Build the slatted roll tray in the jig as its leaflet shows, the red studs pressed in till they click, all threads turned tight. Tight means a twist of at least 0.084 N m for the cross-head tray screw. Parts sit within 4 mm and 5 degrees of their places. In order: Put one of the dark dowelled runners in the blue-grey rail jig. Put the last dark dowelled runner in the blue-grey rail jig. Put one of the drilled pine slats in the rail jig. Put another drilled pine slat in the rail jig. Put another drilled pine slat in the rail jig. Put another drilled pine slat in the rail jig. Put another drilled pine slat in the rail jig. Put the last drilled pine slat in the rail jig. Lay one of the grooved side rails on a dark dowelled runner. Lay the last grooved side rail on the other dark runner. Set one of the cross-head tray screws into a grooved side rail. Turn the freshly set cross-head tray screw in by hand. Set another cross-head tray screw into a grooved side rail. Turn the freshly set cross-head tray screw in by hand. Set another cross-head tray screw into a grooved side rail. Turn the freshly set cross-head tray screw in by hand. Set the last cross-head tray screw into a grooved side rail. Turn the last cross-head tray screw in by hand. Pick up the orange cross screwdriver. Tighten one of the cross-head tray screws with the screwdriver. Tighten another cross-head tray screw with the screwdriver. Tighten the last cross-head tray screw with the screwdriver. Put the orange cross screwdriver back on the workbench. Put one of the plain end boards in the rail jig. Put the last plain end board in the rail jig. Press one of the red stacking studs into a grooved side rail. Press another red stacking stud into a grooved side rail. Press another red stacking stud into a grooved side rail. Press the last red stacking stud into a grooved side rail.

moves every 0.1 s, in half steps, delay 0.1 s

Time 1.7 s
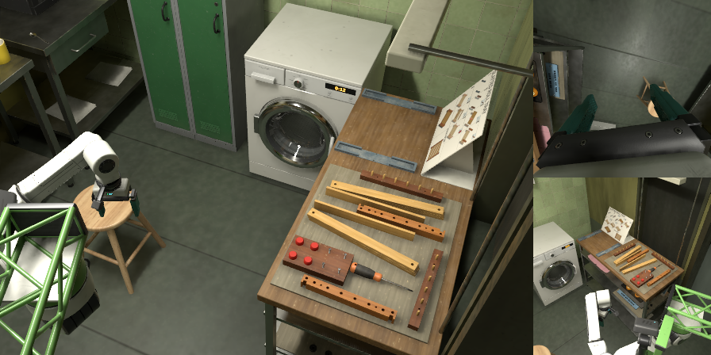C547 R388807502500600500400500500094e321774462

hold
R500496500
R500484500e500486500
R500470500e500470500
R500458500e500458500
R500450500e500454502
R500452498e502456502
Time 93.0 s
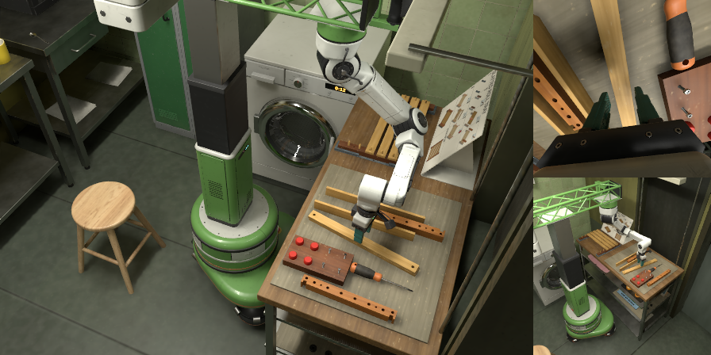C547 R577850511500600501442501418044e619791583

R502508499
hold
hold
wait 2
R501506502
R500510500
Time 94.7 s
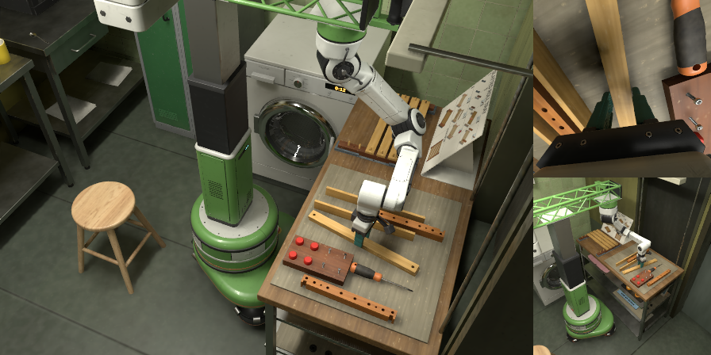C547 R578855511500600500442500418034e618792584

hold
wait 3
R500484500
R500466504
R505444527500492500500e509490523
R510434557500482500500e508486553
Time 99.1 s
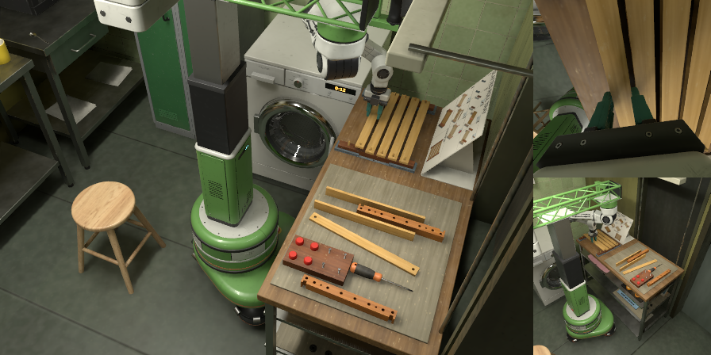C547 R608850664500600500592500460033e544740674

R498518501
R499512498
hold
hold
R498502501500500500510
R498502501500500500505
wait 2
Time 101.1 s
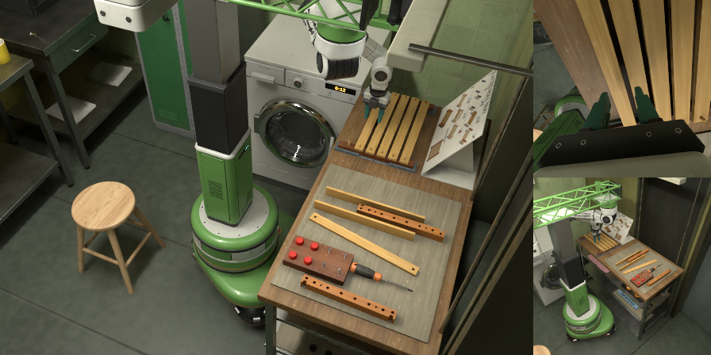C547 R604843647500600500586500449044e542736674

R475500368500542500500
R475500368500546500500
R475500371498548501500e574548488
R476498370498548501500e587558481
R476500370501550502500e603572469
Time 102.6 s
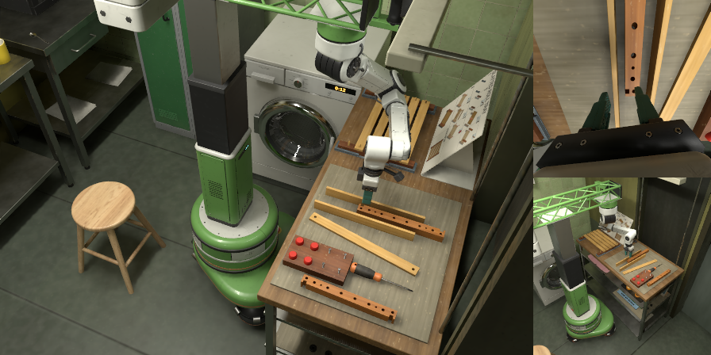C547 R585843544500600500471500404044e609786624

R475506371499536498500e512542356
R477520386497530499500e500532379
R483542412497522499500e491522415
R492554444497514499500e489514453
R498550473
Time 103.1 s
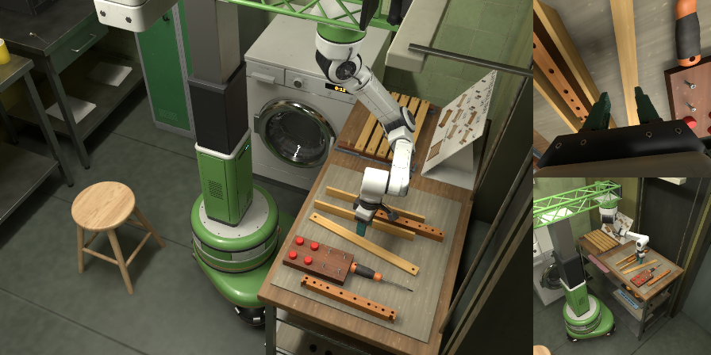C547 R579847514500600501444500417044e612797590

R503534494
hold
hold
R500500500500500500500
R500500500
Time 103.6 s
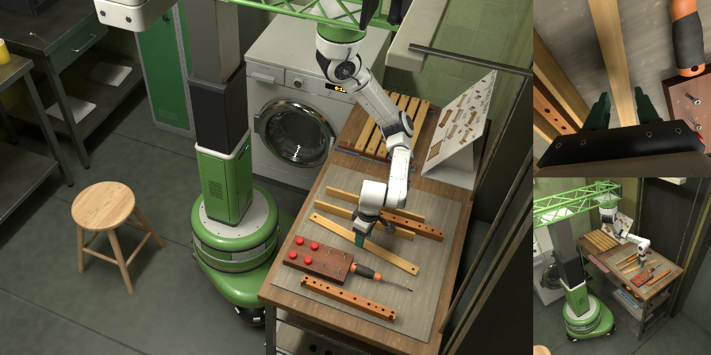C547 R578855511500600500442500419044e611798588

hold
R502504499
R501510497
R499510498
R500506500
R500506500
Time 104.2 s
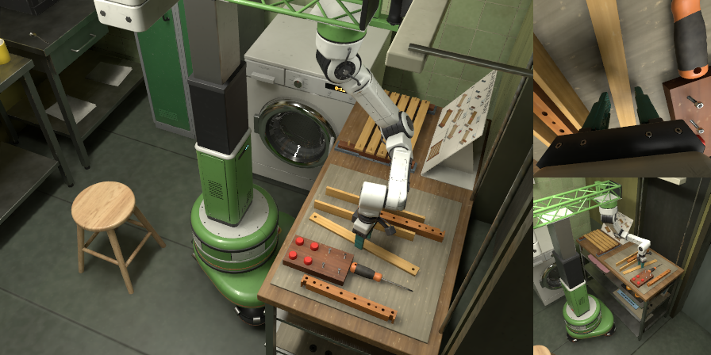C547 R579856510500600500442500419044e610798587

R500508500
R500506500
R500502500
hold
R498500501500500500460
R500500500500500500460
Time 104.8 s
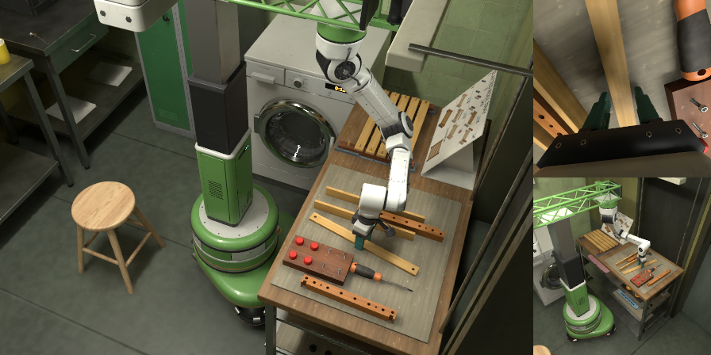C547 R579858510500600500442500419044e610798587

R500500500500500500460
hold
R500498500500500500462
hold
hold
hold
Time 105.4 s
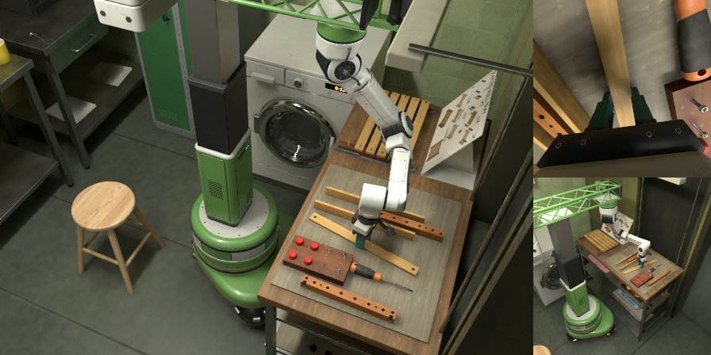C547 R579858510500600500442500419033e610798587

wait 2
R498484501
R499464503500498500500
R503436521500492500500
R507422547500482500500e524476532
R511438584502472499500e527466570
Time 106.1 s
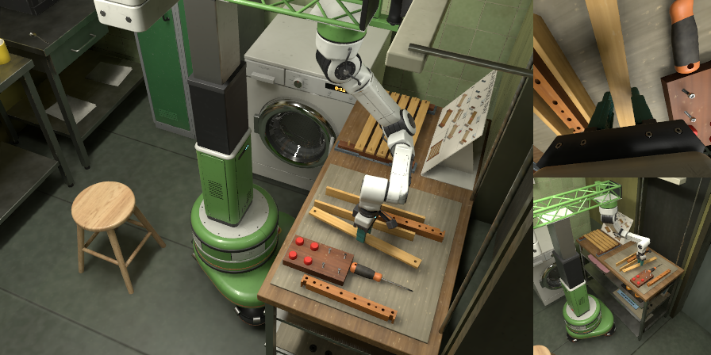C547 R579848513500600499445500416033e612797588

R513468613503466501500
R514488629501462502500
R513496632501458502500
R516500632501456502500e460446652
R516500632501456502500e443436655
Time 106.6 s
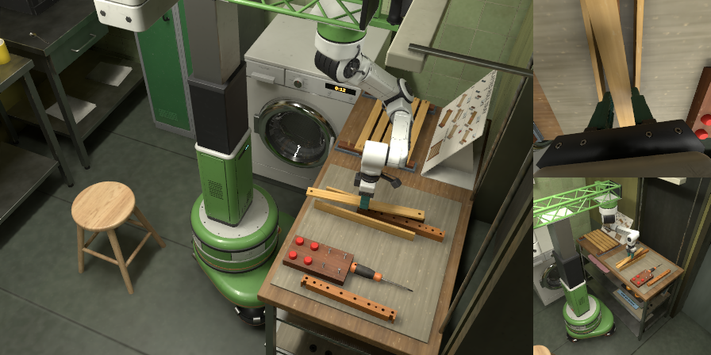C547 R583842543500600499476499403033e613786618

R514500633500454500500e427422648
R513500632502452499500e413412640
R515500631501452502500e397404628
R515500631501450502500e385400612
R516498632500448500500e378394593
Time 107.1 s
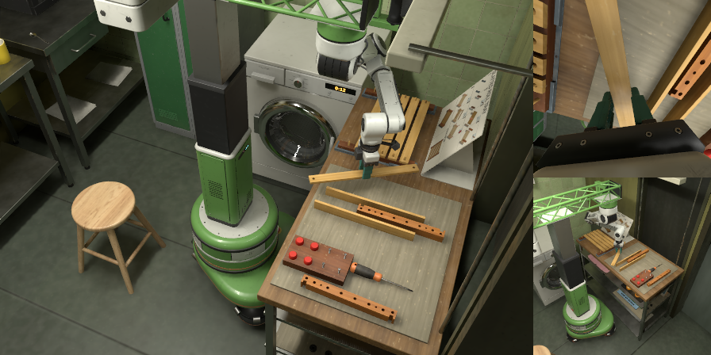C547 R587842578500600500519500402033e593766656

R516498630500448500500e369402573
R515500628500450500500e364416553
R514500626500452500500e378426533
R515500628502452499500e402430519
R516498630502454499500e420432510
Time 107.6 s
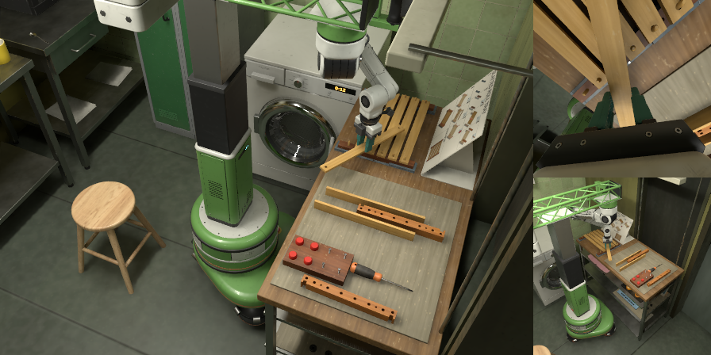C547 R591842612500600500561500421033e559741674

R516498632500456500500e425446503
R515500631499456498500e428466496
R516500630501462497500e438484493
R516500630502470499500e440510489
R513504625500476500500e457516491
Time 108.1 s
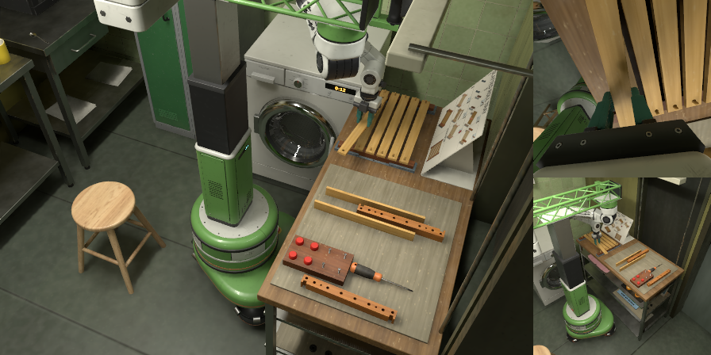C547 R595842647500600500586500450033e540729674

R512510614500482500500e478516494
R510518580502490499500e496518498
R506522541e502518499
R502516515e504512500
Re503502501
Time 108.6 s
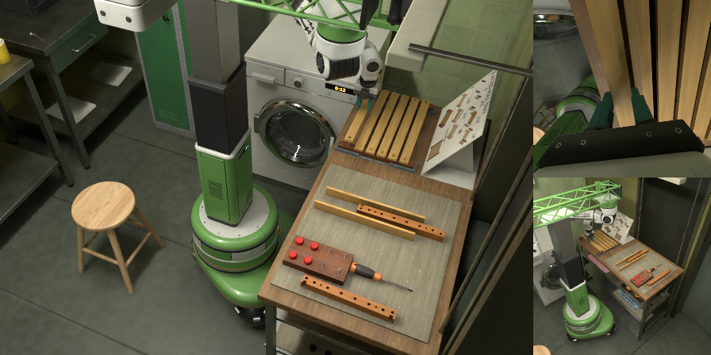C547 R598846668500600500591500460033e534734673

R500500500500500500500
hold
hold
R502504499
R503508501
R503512501
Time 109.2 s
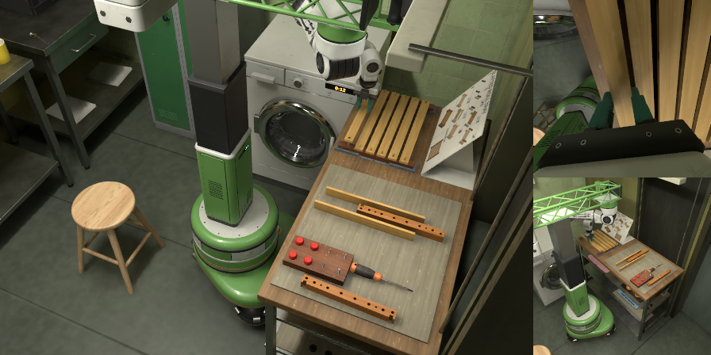C547 R598846668500600500591500460033e535735673

R501516502
R498520501
R498522504
R499522503
R499518503e494526494
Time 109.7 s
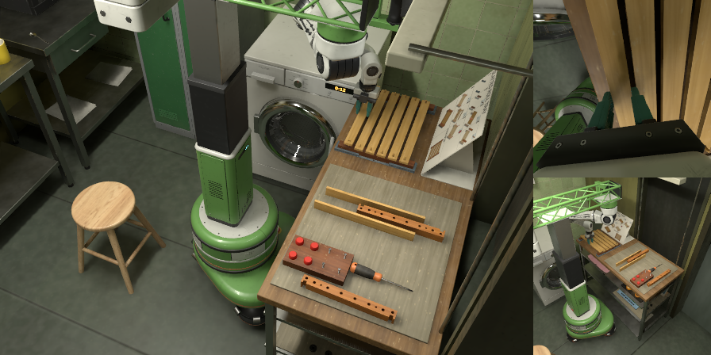C547 R598851668500600500591500460033e536738673

R499510503
R499504503
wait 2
R499502503500498500510
R499502503500498500505
hold
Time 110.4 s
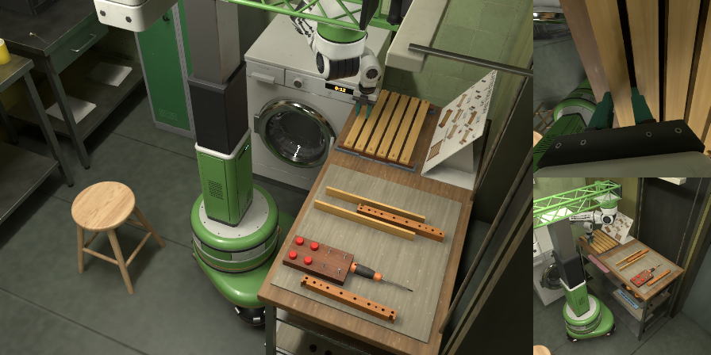C547 R598854668500600500591500460033e535742672

hold
R503498498500500500500
R500496500
R498488501500500500504
R497476499
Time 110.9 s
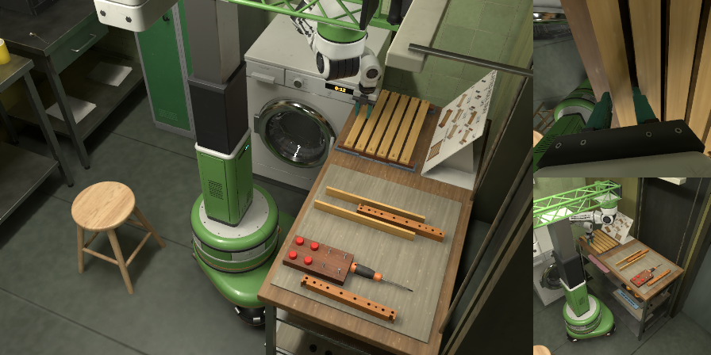C547 R598853669500600500592500460038e535742672

R503460482500496500500
R512448453500490500500
R521454422500484500500
R527474396500478500500
R532490381500472500500
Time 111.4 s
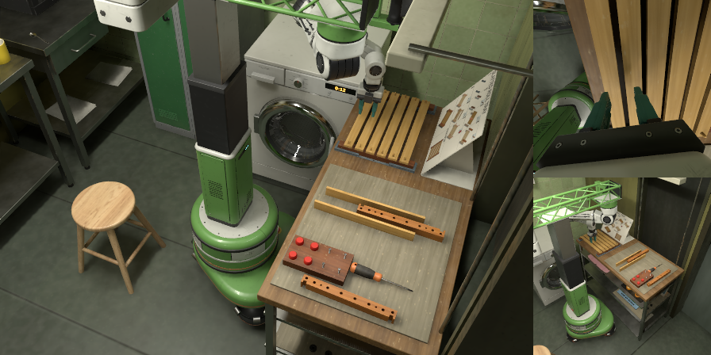C547 R601843657500600500595500468042e535736673

R533498376500466500500
R532500377498462501500
R532500377498460501500
R530498378500458500500
R530500378500458500500
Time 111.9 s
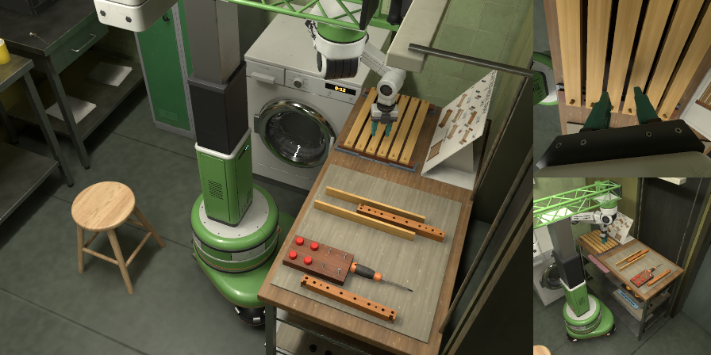C547 R609843625500600500600500500042e549748673

R532500377500456500500
R532500377500454500500e575598451
R532498377500452500500e573600438
R532500377500452500500e574598426
R532500377500452500500e573592415
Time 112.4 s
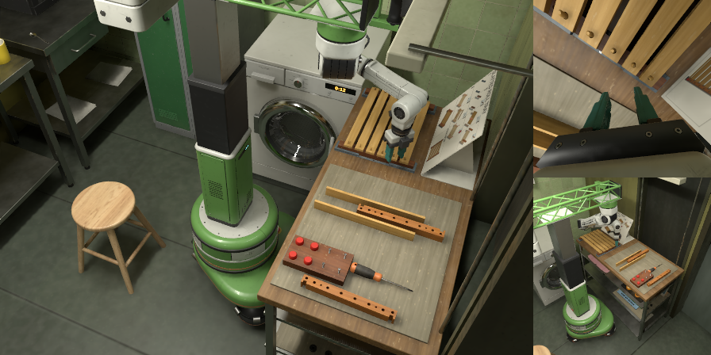C547 R618842592500600500592500540042e568772662

R530500378500454500500e569588405
R530500378500456500500
R532500377500458500500e571562395
R533500378500458500500e585532403
R532500377499460498500e591512406
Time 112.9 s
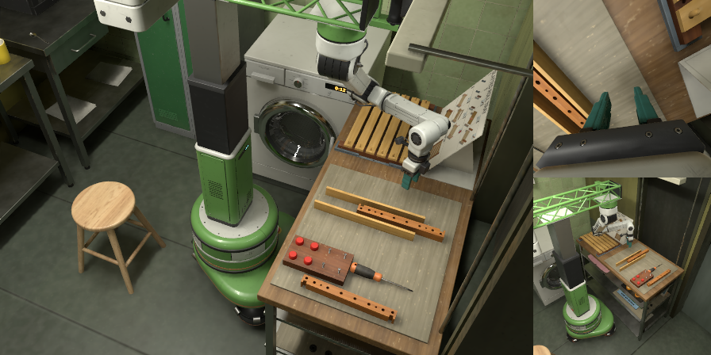C547 R626842560499600500568500573042e587793636

R532500377499464498500e593500405
R532498377499470498500e583496400
R531506384499476498500e563502398
R529518392499480498500e540506402
R522528420499486498500e522506427
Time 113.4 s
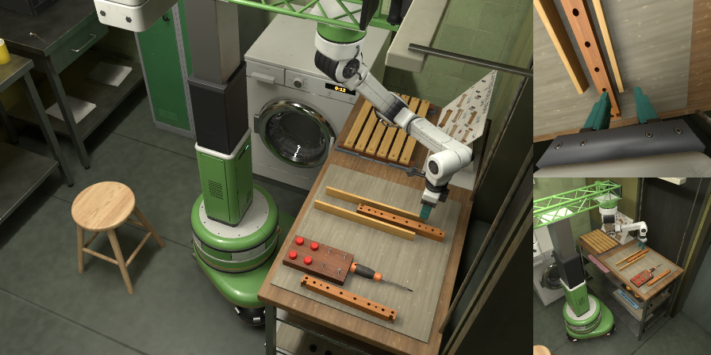C547 R633844528499600501544500590042e608795609

R514532457
R508526486
hold
R503502501
hold
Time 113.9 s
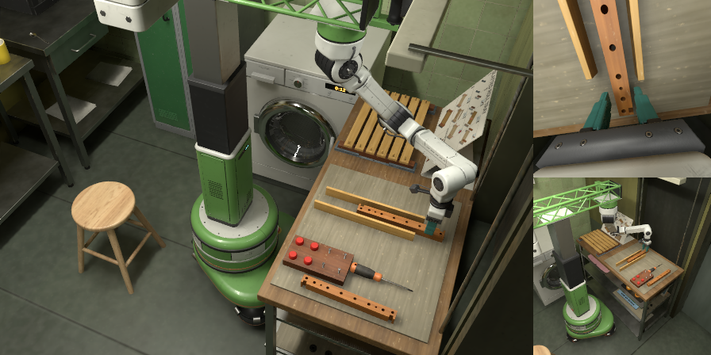C547 R636849520500600501540500592042e611796599

hold
hold
hold
R501498502
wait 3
R498510501
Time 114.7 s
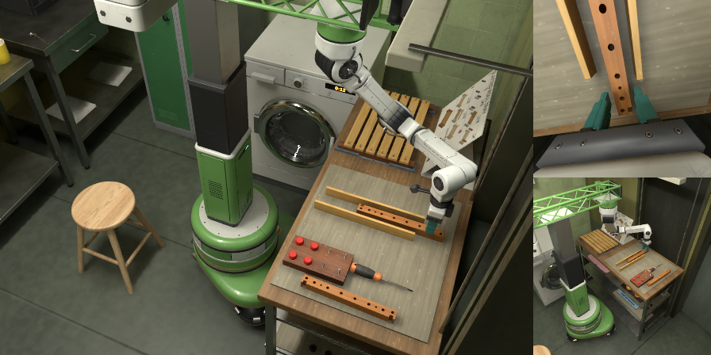C547 R636849520500600500540500591042e611796599

R497522499
R497528499
R500526500
R500520500
R500514500
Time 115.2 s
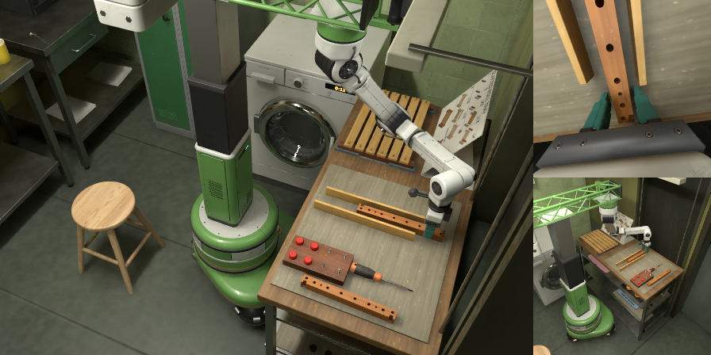C547 R636855520500600500540500591042e609797599

hold
R500502500
R500500500498500501460
R500500500498500501460
R500498500500500500460
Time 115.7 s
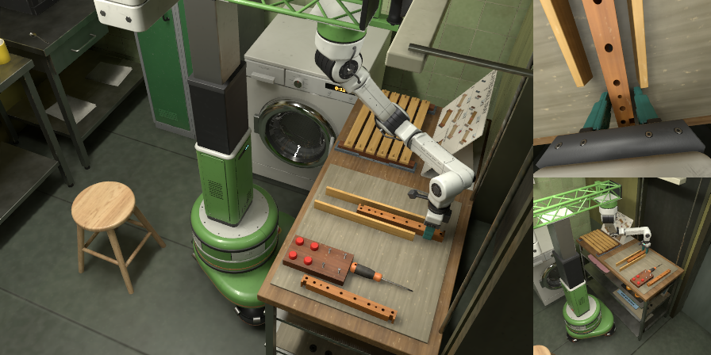C547 R636857520500600500540501591042e608798599

hold
hold
R500500500500500500467
hold
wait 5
R500484500
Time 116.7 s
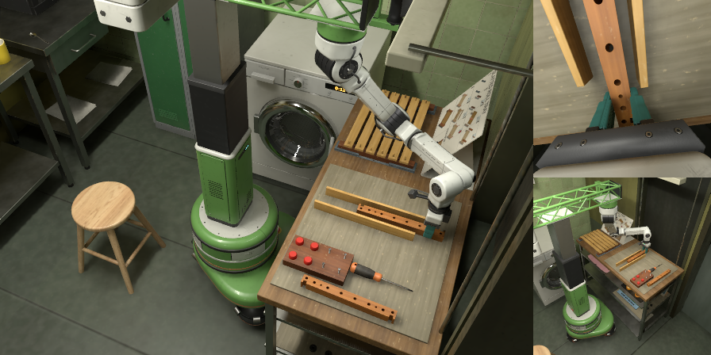C547 R636856520500600500540500591030e608798599

R499464503
R496434514
R494416534e515480533
R493432571e498482567
R491466606e486472601
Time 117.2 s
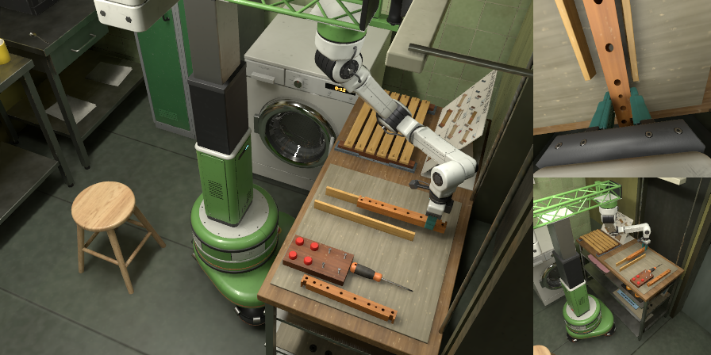C547 R635844523500600499540500591030e610796602

R487488626e468470619
R485498632e451474617
R484500630e437476609
R484500630e429470605
R487500631e424464599
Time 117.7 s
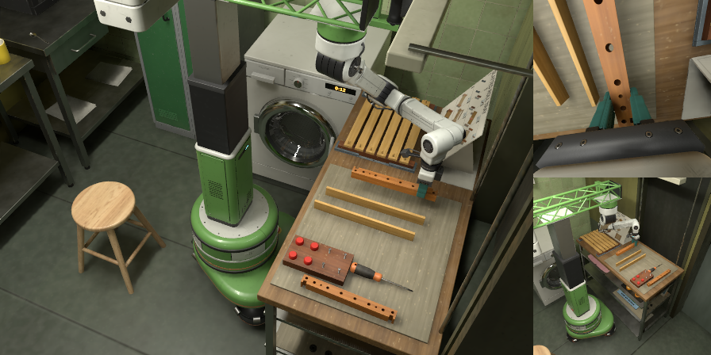C547 R632840554501600499541500591030e600789631

R487500631e420460592
R487498631e417456584
R486500629e417452575
R486504622
R487508608
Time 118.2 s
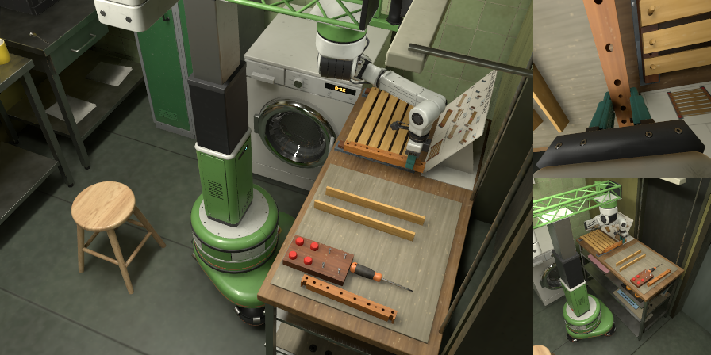C547 R629840588500600499541500591030e578778654

R492516572
R495522535
R499516510
R499506503
hold
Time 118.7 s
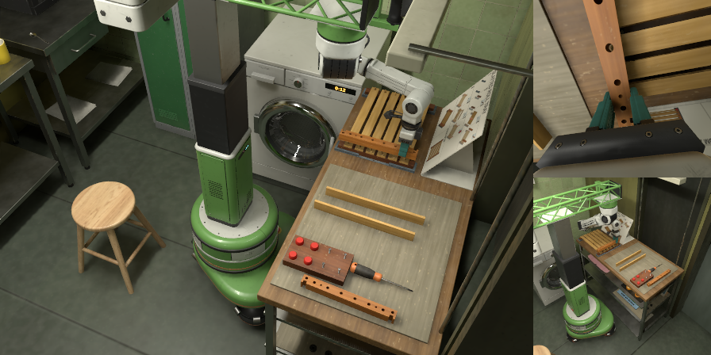C547 R627844605500600499541500591030e567774660

hold
R500498500
R500500500
R500504500
R500510500
R500516500
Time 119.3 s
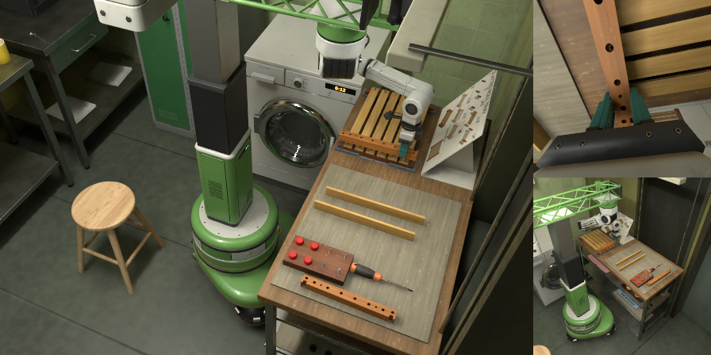C547 R627845605500600500541500591030e567774660

R500518500
R500518500
R500512500
hold
R501500502
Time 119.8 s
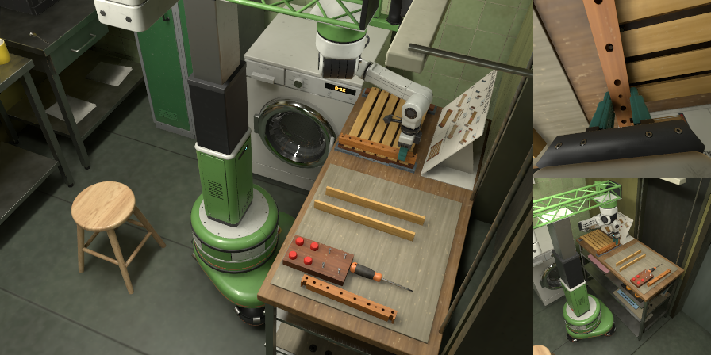C547 R627850605500600500540500591030e567776659

hold
hold
R500500500502500499512
hold
hold
hold
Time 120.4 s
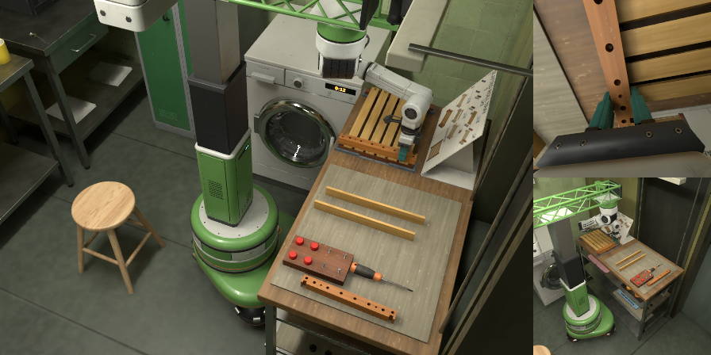C547 R628850605500600500540500591036e567776659

R498500501
hold
R500492500
R500478500
R497462490
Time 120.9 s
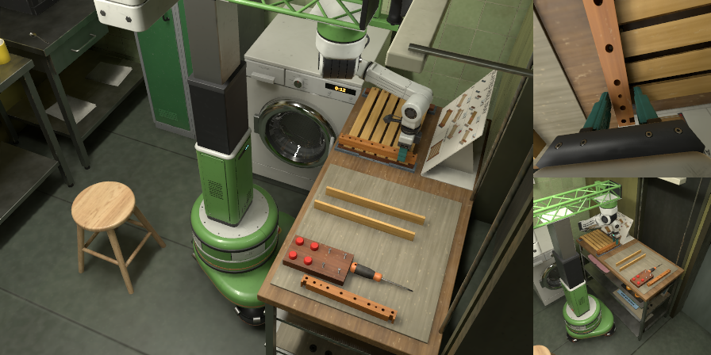C547 R627849605500600500540500591042e567775659

R492454475
R483462445
R475480410
R468494387
R464498380
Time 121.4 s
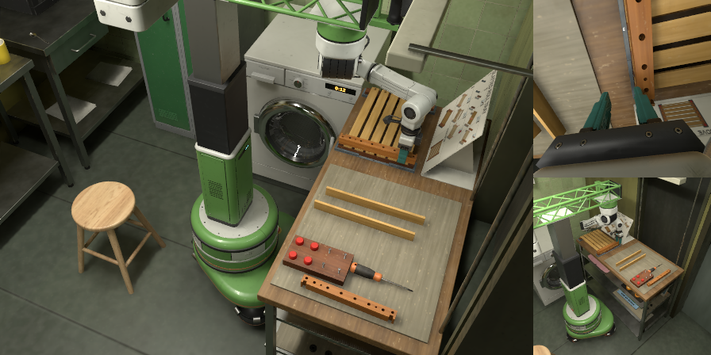C547 R623841590500600500541500591042e572777657

R463498378
R463500378
R459500380e557552420
R453500381498502501500e571532420
R448500384e592510420
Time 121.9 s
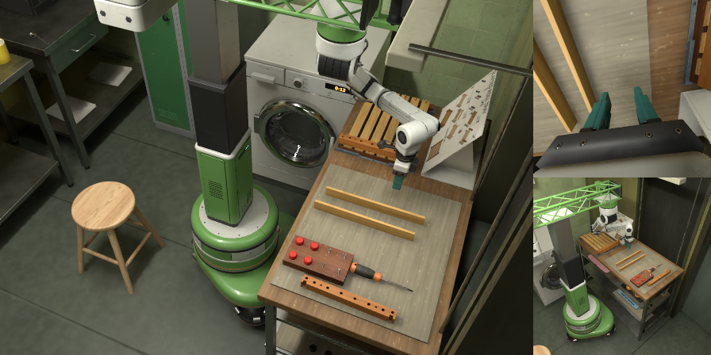C547 R613840559500600500541500591042e586791639

R444500387500502500500e598500410
R443500388e587502395
R442500386e554520384
R442500386
R442500386
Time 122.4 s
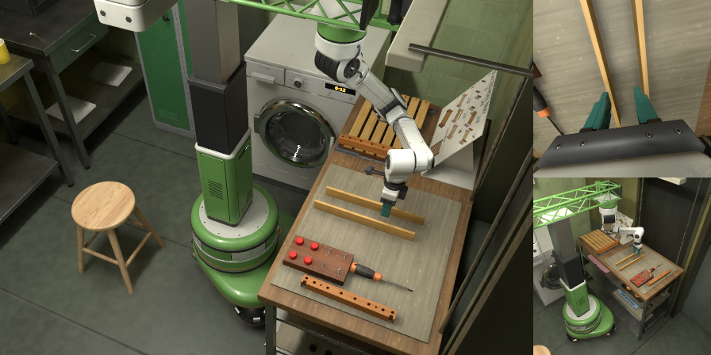C547 R598841528500600501542500591042e608794613

R443500388
R441500389
R440500387497502499500e481516378
R442500386e486504378
R444500387e504482377
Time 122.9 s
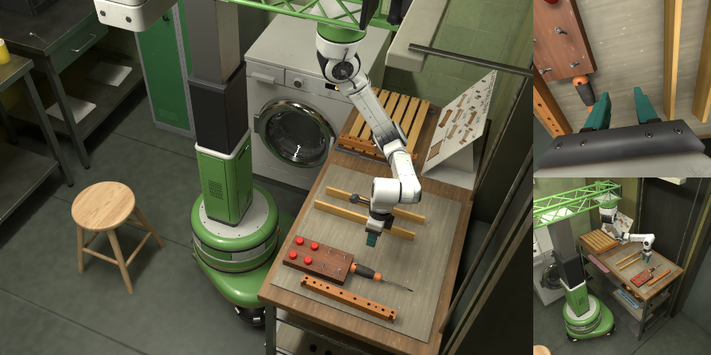C547 R582841499500600501542500591042e604803579

R443500388e524454372
R444500387497502499500e515446372
R443502385e486456378
R445510391e466468392
R452524403e459474408
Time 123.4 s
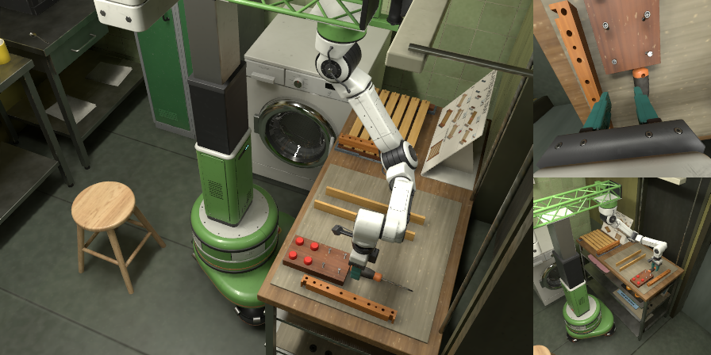C547 R567842469500600501543499590042e604793546

R467534429
R485536460
R498528485
hold
R504502500
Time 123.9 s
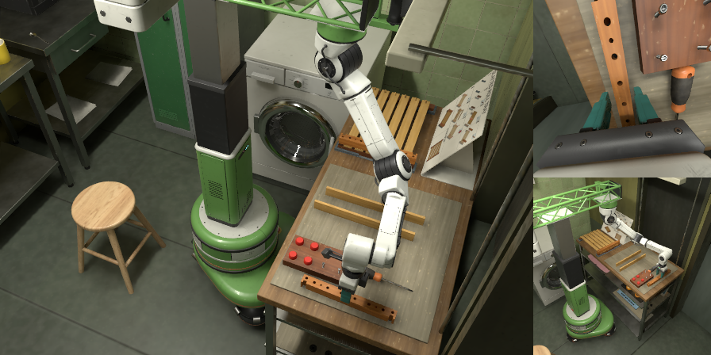C547 R560850457500600500543500590042e596790532

hold
hold
R500512500
R498522501
R498528501502500499500
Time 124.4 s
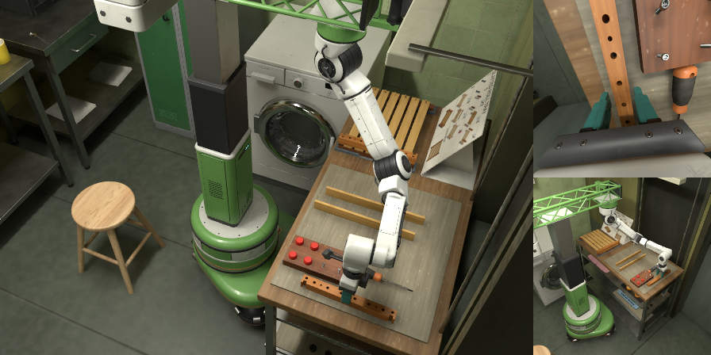C547 R561851457500600500543500590042e596791532

R500524500
R500520500
R500512500
R500506500
hold
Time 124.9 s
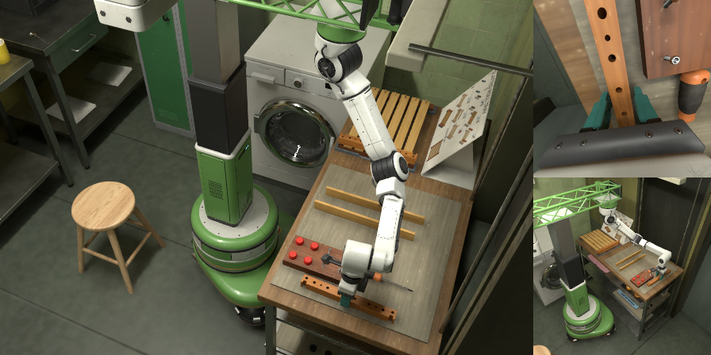C547 R561856457500600501543499590042e594792532

hold
R500500500500500500460
R500500500500500500460
R500500500500500500460
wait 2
R498498501500500500464
hold
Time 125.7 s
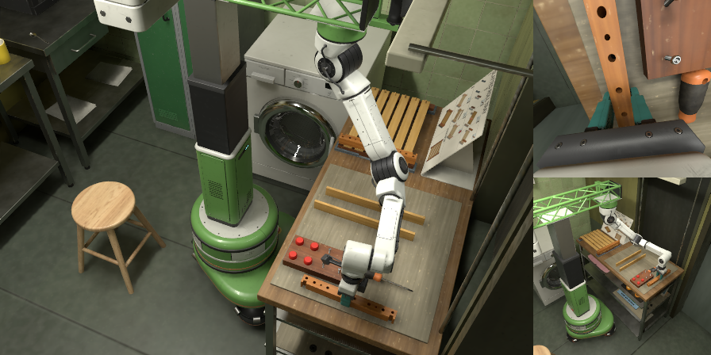C547 R561857457500600500543499590030e594792533

hold
hold
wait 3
R500482500
R502462503
R507434517e528490511
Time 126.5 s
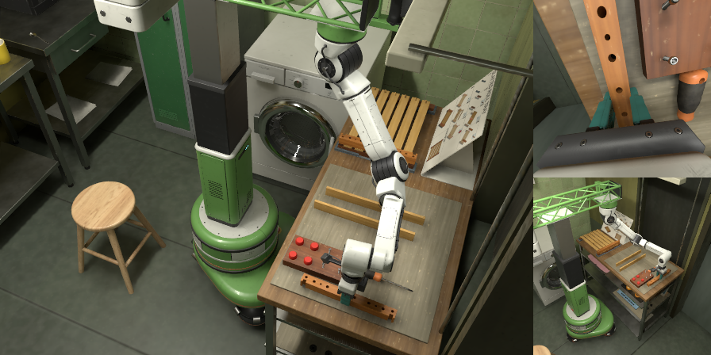C547 R560854457500600500543499590029e594792533

R514418538e539492526
R526430575500500500500e543510561
R535456607e545522592
R539478621e563506602
R539492625e571488604
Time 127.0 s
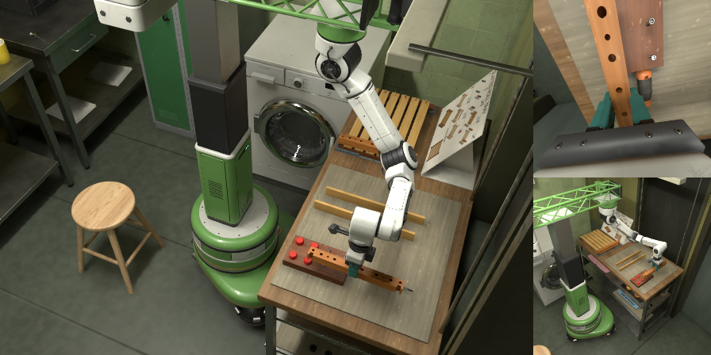C547 R567839475500600499543501590029e604793545

R541500629e575474607
R542500629e564474616
R543500631e548478625
R542500629e533478634
R542500629e523470637
